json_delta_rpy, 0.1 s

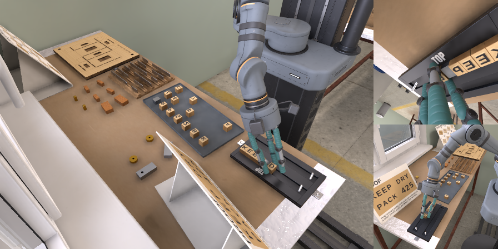R 442 241 837, 1 47 -88, -2 -88 -47, 39. Base. Camera 948 442 1474, -48 -55 -69, -74 68 -3

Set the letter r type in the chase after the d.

{"arm": {"position": {"x": 0.4, "y": -6.8, "z": 11.8}}}
